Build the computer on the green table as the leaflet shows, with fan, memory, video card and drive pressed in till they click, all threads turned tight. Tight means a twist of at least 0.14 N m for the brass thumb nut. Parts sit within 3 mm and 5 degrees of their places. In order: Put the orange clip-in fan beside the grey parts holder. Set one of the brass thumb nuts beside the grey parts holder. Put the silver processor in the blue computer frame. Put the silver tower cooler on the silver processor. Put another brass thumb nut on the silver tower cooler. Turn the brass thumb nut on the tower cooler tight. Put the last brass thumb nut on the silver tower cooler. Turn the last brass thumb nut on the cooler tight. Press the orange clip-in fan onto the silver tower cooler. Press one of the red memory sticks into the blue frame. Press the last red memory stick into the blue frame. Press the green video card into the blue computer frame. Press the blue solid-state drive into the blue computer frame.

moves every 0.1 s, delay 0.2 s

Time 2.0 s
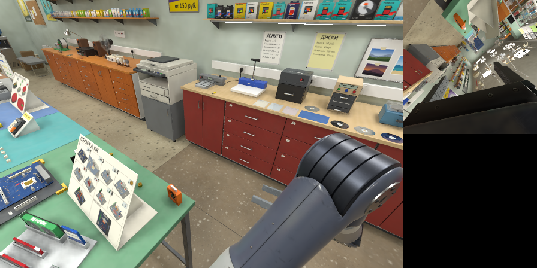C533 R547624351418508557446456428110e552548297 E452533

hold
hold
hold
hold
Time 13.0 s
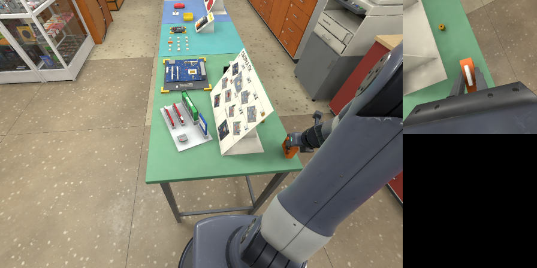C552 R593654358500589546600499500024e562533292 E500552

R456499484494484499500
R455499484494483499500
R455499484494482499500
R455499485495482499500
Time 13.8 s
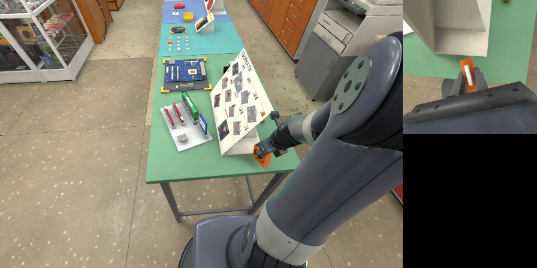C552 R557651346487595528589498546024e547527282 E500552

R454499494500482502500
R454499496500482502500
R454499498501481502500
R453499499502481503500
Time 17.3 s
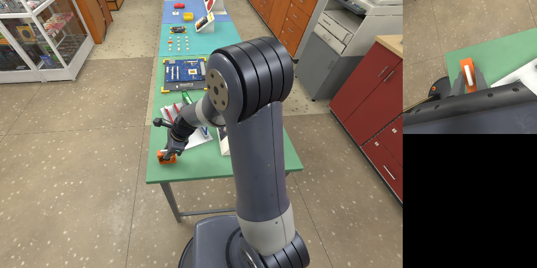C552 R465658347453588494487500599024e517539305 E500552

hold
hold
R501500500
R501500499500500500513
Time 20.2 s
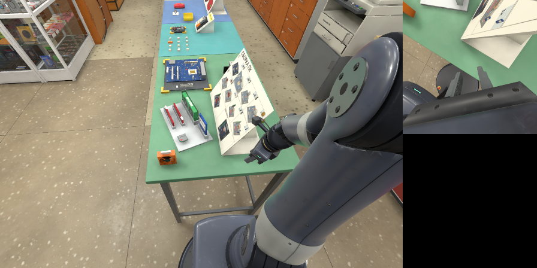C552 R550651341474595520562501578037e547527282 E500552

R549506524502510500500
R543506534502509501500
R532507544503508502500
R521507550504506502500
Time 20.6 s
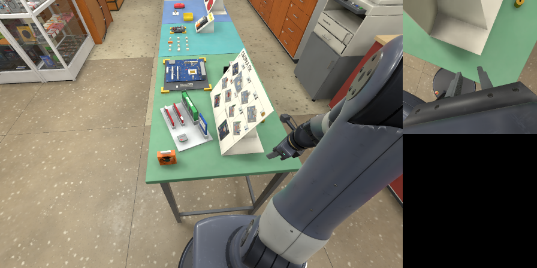C552 R575654350477594526575500566037e560533293 E500552

R509505553504504502500
R500504555504503503500
R494504557505502503500
R492504555505501503500
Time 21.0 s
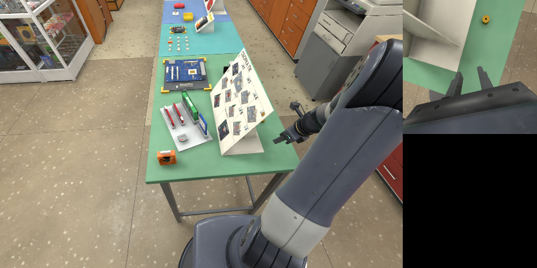C552 R582656368476592531580500560037e566539303 E500552

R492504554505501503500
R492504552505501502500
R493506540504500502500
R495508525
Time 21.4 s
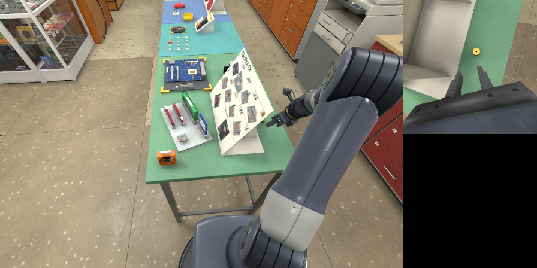C552 R580658393473589537581500558037e567548316 E500552

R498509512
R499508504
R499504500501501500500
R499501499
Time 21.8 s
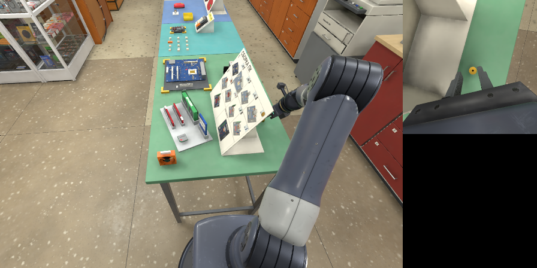C552 R578663405471587540581500558037e568556324 E500552

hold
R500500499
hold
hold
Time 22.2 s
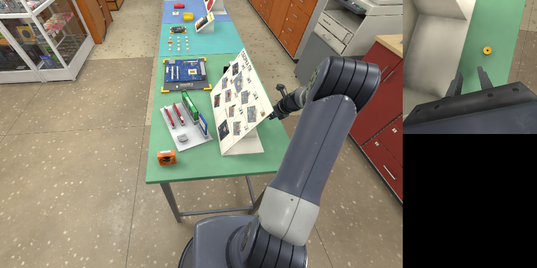C552 R578663405472587541582500557037e568556324 E500552

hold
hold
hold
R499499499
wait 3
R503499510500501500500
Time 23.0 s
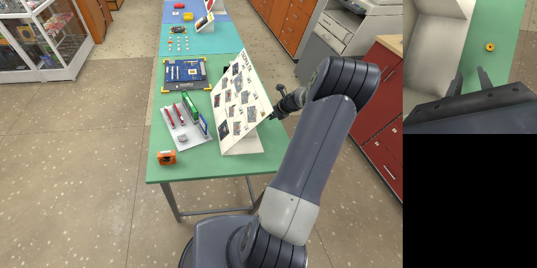C552 R577664405472587541582500557037e568555324 E500552

R506499522500503500500
R507500531500504500500
R509500536500505500500
R509499534501505500500
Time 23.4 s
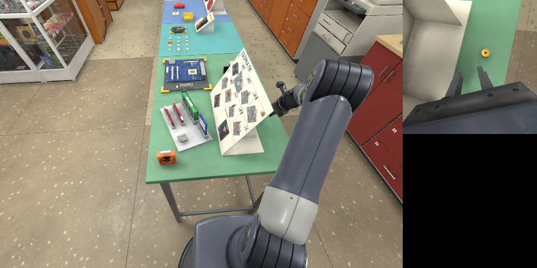C552 R579664412473587541583500555037e568558326 E500552

R507499528501504500500
R504499517
R502499508500501500500
R501498503501501500500
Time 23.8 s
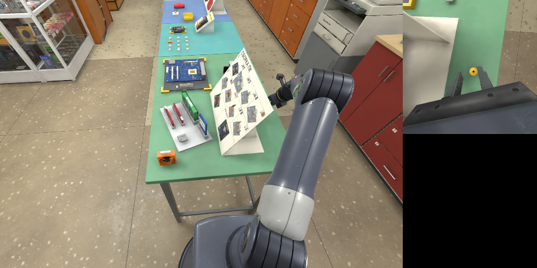C552 R582664426475587543587500550037e569567333 E500552

hold
hold
hold
R500499500
hold
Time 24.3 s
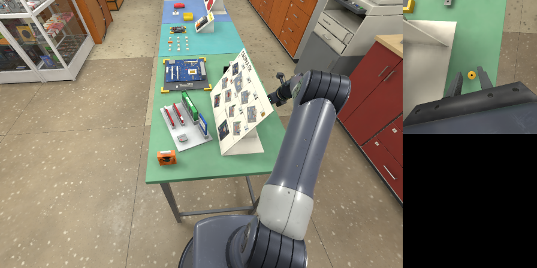C552 R583664427475586544587500549037e570569334 E500552

hold
hold
R501503498500497500500
R501506498500494500500
R501508497500492500500
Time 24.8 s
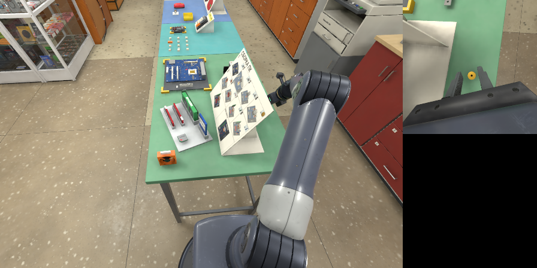C552 R583664428475586544587500550037e570569334 E500552

R500508497500492500500
R500512498500494500500
R500513499500497500500
R500508499
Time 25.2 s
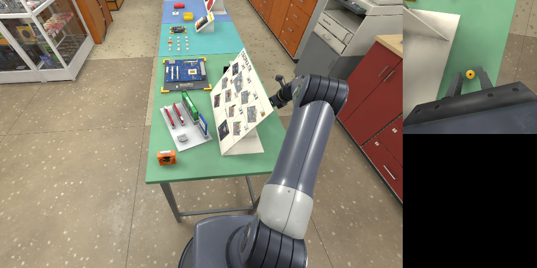C552 R583668427470587540581500559037e571573336 E500552

hold
hold
R500499499500500500463
hold
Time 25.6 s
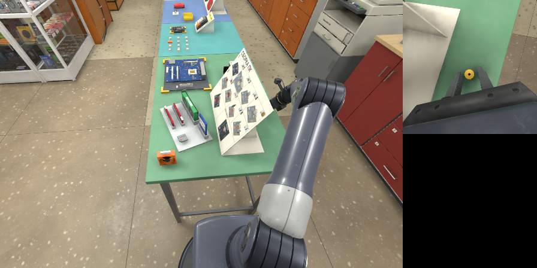C552 R583671427470587540580500560037e572576337 E500552

hold
hold
hold
hold
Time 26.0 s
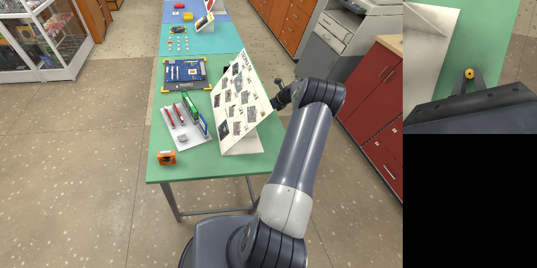C552 R583671427470587540580500560020e572576337 E500552

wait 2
R500490499
R500481498
R500477494
R500479487499500500500
R501485472498500499500
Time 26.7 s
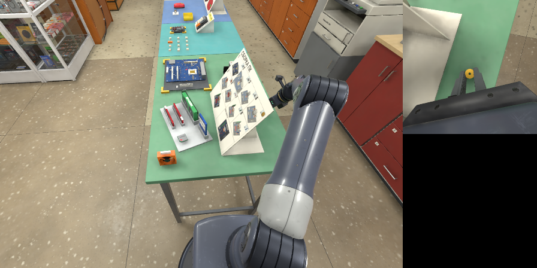C552 R583666426470587540580500560019e572573336 E500552

R502492458498500498500
R502496449498500498500
R502498446497500498500
R503499445496499498500
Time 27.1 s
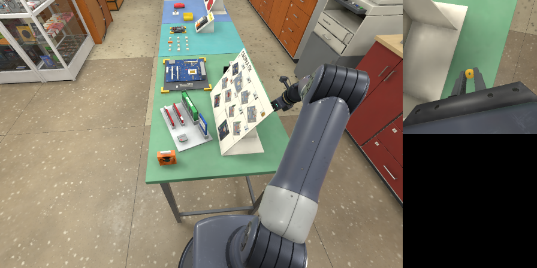C552 R584661412472588538580500560019e571562329 E500552

R503498444496499498500
R503498445497500498500
R502498445497500498500
R501499445496500498500
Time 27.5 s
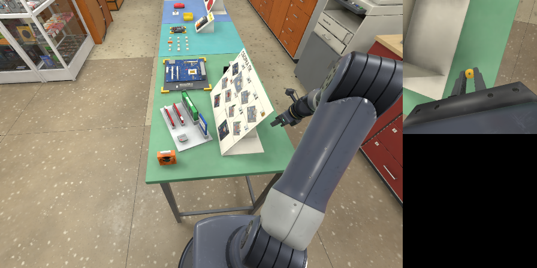C552 R585660388474590534580500561019e570550317 E500552

R500499445496499497500
R493499446497498497500
R484499449497497498500
R473499455497495499500
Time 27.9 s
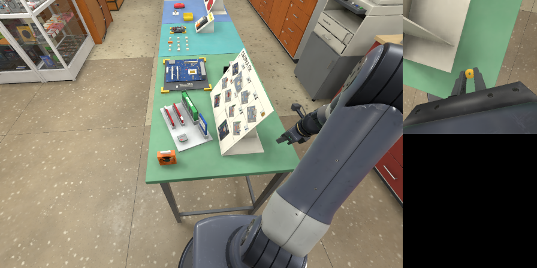C552 R585660364477593530579500561019e568541304 E500552

R463500462498493499500
R455500474499492499500
R449500483499491500500
R446501490500490501500
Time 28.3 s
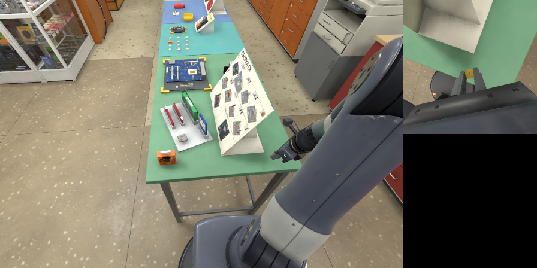C552 R572660346477594525574500567019e561533294 E500552

R445501495501490502500
R445501498501490502500
R445501499501490502500
R444501502501490503500
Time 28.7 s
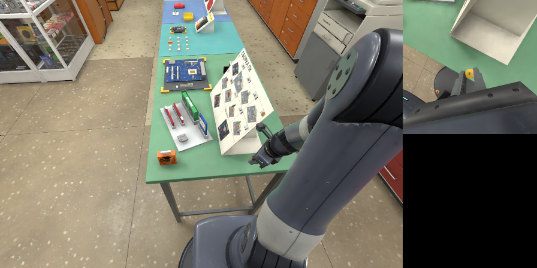C552 R549660342473594522563500577019e551530291 E500552

R445502504502489504500
R444503508502487506500
R446503511503487507500
R447504512504487508500
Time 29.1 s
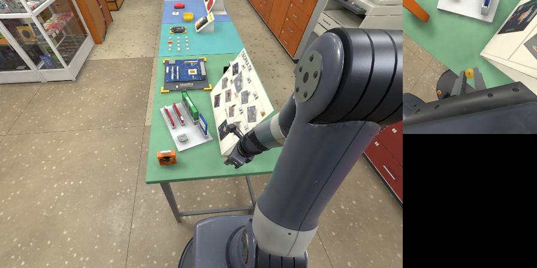C552 R521661343465592518547501588019e541531296 E500552

R450504512504488508500
R462507510503491506500
R477509507502494504500
R489508505
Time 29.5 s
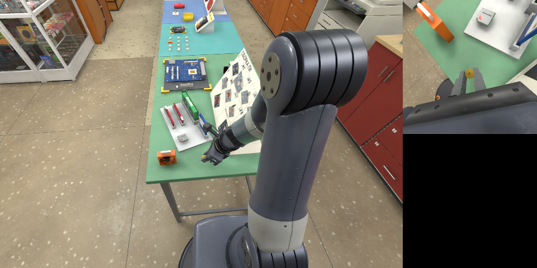C552 R502664347455588515533500594019e535534302 E500552

R497507502
R500504500
R501502500
hold
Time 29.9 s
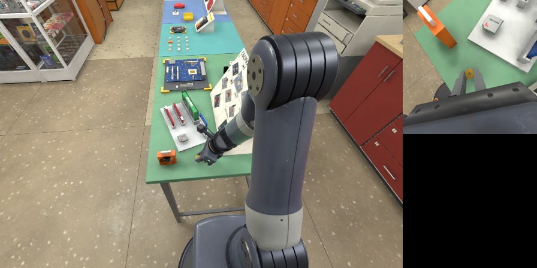C552 R498667348452587514529500596019e532538308 E500552

hold
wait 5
R501503500
R501507500
R501508500
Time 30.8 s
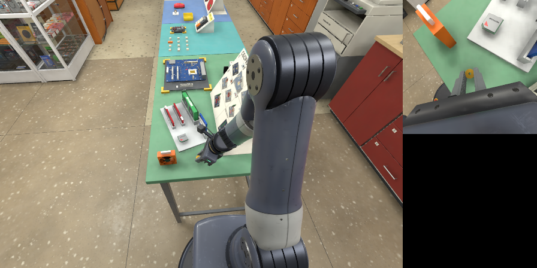C552 R498668348452587514529500596019e532538309 E500552

R501506500
R500505500
R500504499
hold
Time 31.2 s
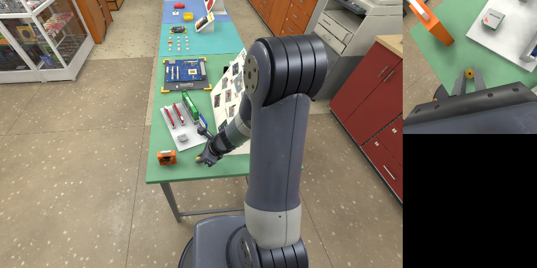C552 R498671349452587514529500596019e531540312 E500552

R500503499500500500500
hold
hold
R500502499
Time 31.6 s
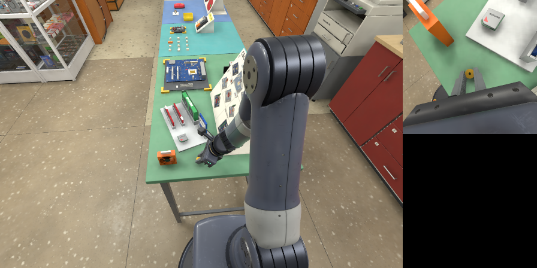C552 R498671349452586515529500596019e531540313 E500552

R500500499500500500517
hold
hold
hold
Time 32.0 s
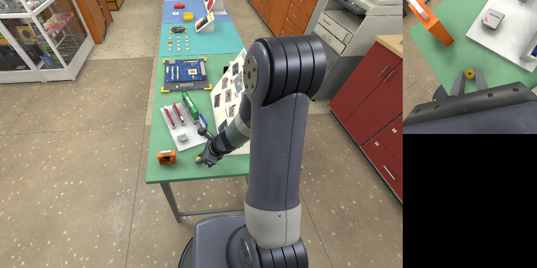C552 R498671349452586515529500596029e531540312 E500552

hold
hold
R506491498500501498500
R514483496500503496516
R527479492500507493500
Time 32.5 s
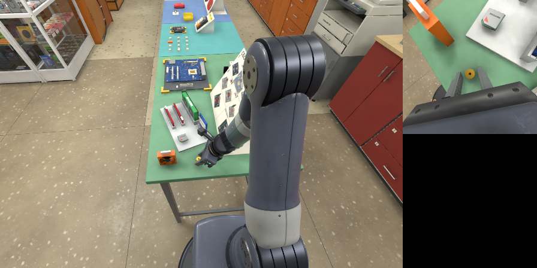C552 R498671348452587515529500596036e531540312 E500552

R539478489501510490500
R546477488502512489500
R547477487502513489500
R548477487502513489500
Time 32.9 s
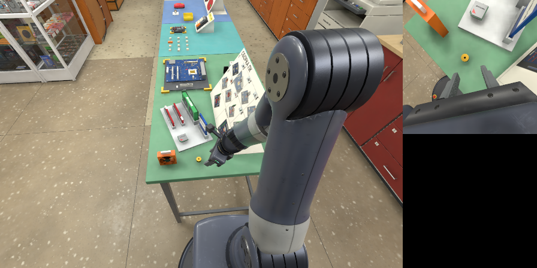C552 R511661345465591521540494591052e535533299 E500552

R548477487503513489500
R548477488503514489500
R548478488503513490500
R549479488503513491500
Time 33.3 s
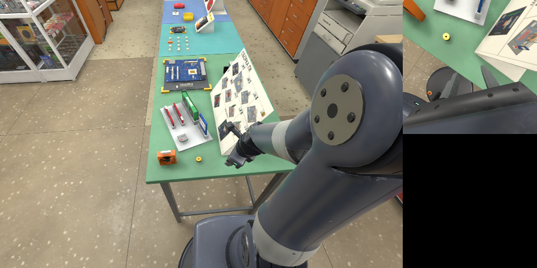C552 R532651340484594530556483581052e540526277 E500552

R549479488502513491500
R550480489501513492500
R550480489502513493500
R550481489502513494500
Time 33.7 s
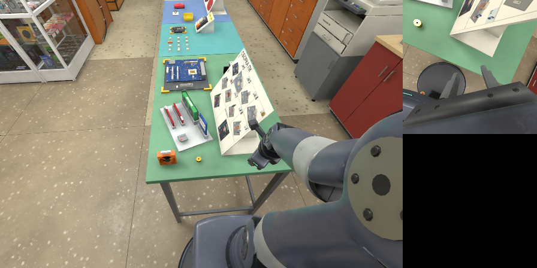C552 R553641335502593536567472569052e539525259 E500552

R550481489501513495500
R551482489500513495500
R550483489500513496500
R550484490500513497500
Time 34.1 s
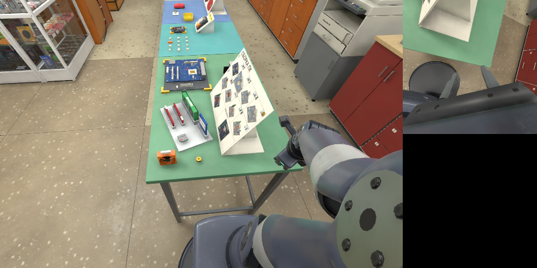C552 R574633330516592536577465554052e534526252 E500552

R550484490500513497500
R550484490499513496500
R548485491500512496500
R538488493500509497500
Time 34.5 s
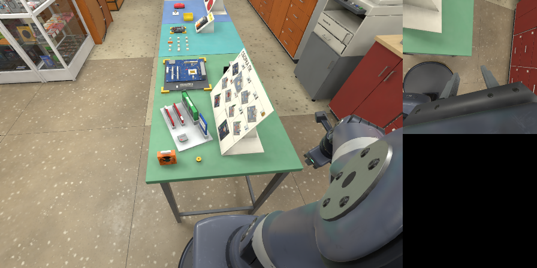C552 R596626326527591533584462538052e532526254 E500552

R527492494500506498500
R514496497500504499500
hold
hold
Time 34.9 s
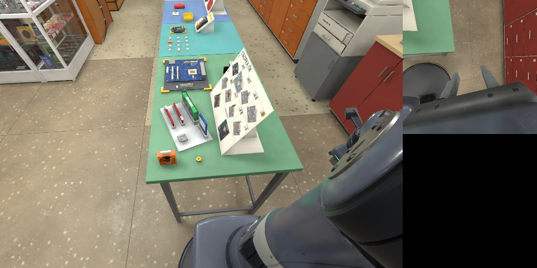C552 R610621323533590529587459527052e535525259 E500552

hold
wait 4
R500500501
hold
hold
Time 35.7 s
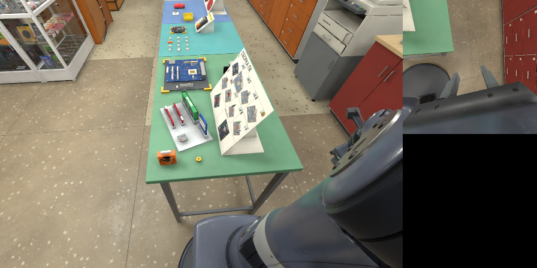C552 R610621323534590529587459527052e535525259 E500552

hold
B499502499
B497507496
B493514491
B489522486
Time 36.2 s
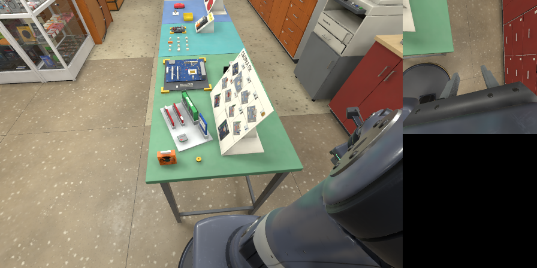C552 R610621323534590529587459527052e535525259 E500552

B485530482
B482537478
B479542475
B477547471
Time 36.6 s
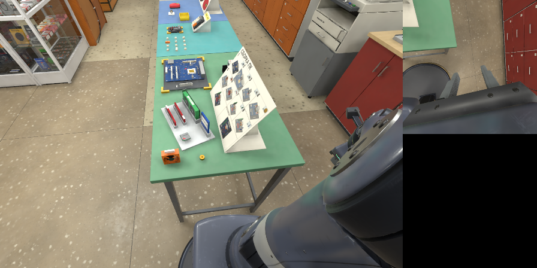C552 R610622323534590529587459527052e535525259 E500552

B475552468
B473556466
B471560465
B470562463
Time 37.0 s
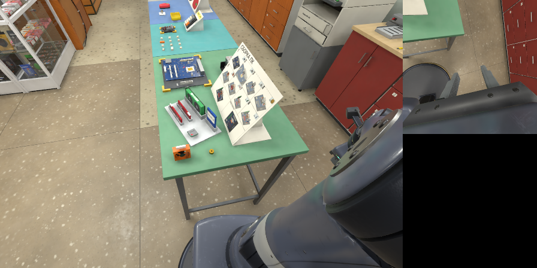C552 R610621323534590529587459527052e532525258 E500552

B471562463
B471563462
B471562463
B472559464
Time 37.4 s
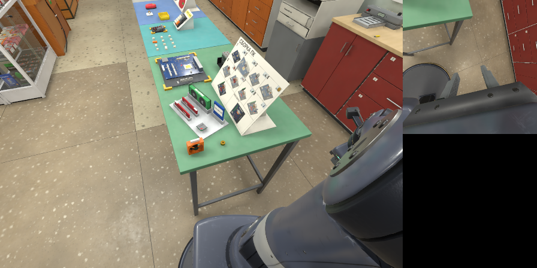C552 R610621323534590529587459527052e535525259 E500552

B473556466
B474552469
B476548471
B480542474
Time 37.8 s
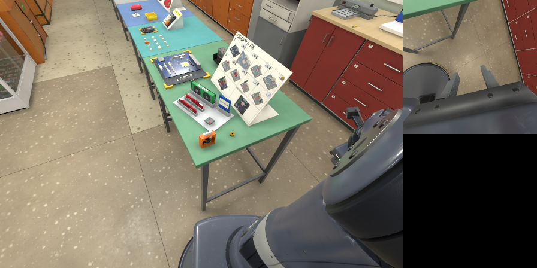C552 R610621323534590529587458527052e536525259 E500552

B483536478
B485530482
B488523486
B492515491
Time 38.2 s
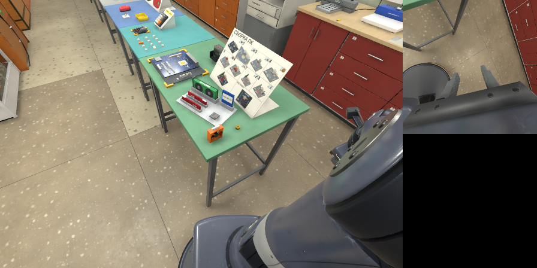C552 R610621323534590529587458527052e536525259 E500552

B496507495
B499504497
B501508494
B502516488
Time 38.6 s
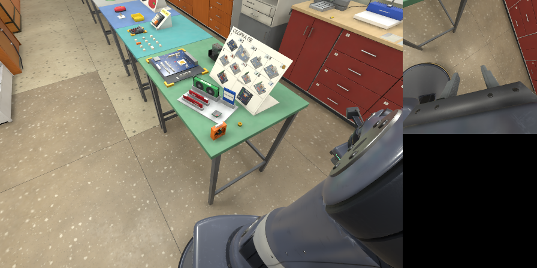C552 R610621323534589529587458527052e536525259 E500552

B502524482
B502531476
B503537470
B504543465
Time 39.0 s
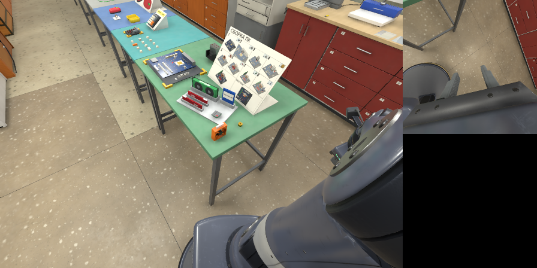C552 R610621323534590529587459527052e535525259 E500552

B505550460
B506555457
B506560453
B506563450
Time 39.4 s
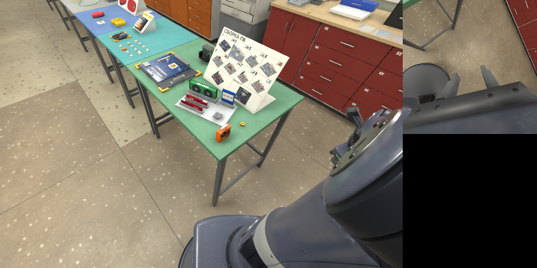C552 R610621323534590529587459527052e535525259 E500552

B507567447
B508568446
B508569445
B507569445
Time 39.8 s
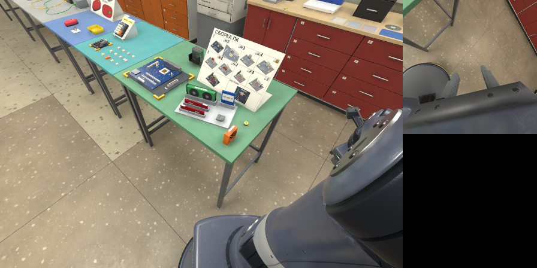C552 R610621323534590529587459527052e535525260 E500552

B507569445
B508568446
B507564449
B506561451
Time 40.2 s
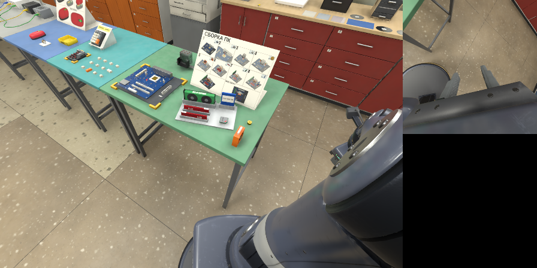C552 R610621323534590529587459527052e535525260 E500552

B506557455
B505553459
B504546464
B504540468
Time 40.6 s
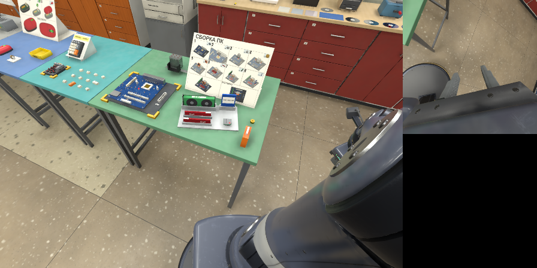C552 R610621323534590529587459527052e535525260 E500552

B503534473
B502527479
B501518485
B501511491
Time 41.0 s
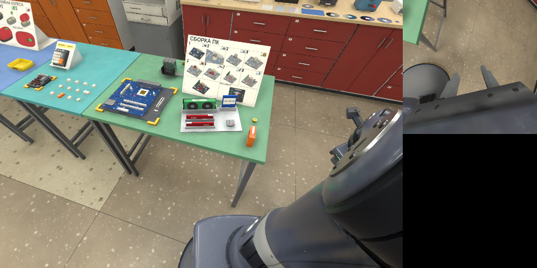C552 R610621323534590529587458527052e536525259 E500552

hold
B503505498
B508511495
B513519491
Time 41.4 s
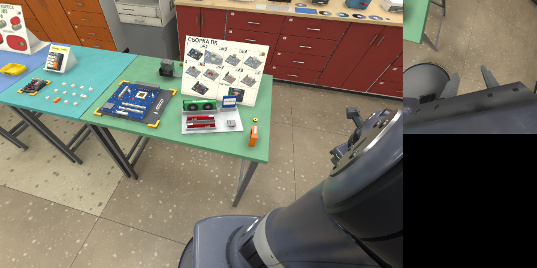C552 R611621323534590529587458527052e536525259 E500552

B518527488
B522533486
B526538483
B530543480
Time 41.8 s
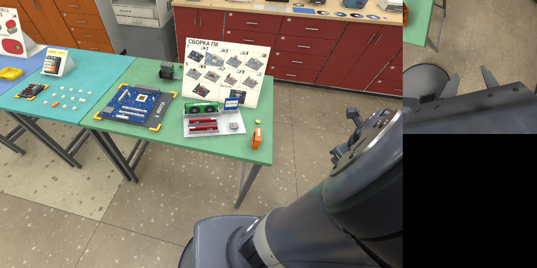C552 R610621323534590529587459527052e535525260 E500552

B533548478
B536551477
B538554476
B538556475
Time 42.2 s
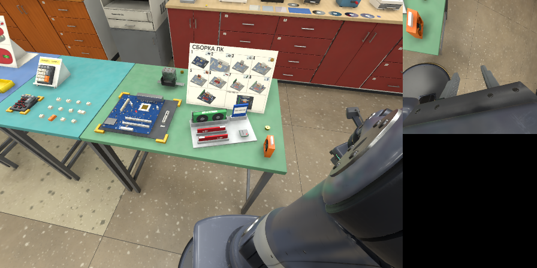C552 R610621323534590529587459527052e535525259 E500552

B539557475
B539556475
B538554475
B537553476
